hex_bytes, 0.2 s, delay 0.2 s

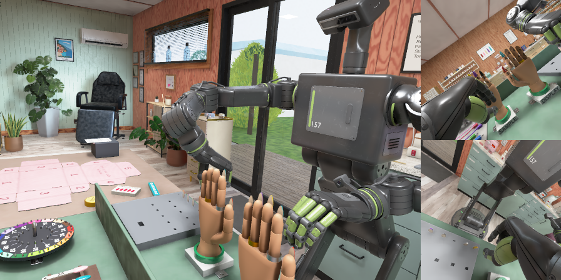R 24 292 694, 0 100 -1, 92 0 40, 7, tips 15 31 124, 15 62 125, 6 43 74, -10 41 66, -22 39 60. L 173 278 465, -63 75 -20, 71 66 24, 8, tips 15 -36 124, 21 -58 125, 4 -58 125, -12 -58 122, -28 -60 109. Camera 1218, 1 21 98, 100 -6 0

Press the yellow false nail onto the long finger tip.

8017FA8DD800800800EE5800800800800800800800800800800800800800800800800800800800800800EBE800800800800800800800800800800800800800800800
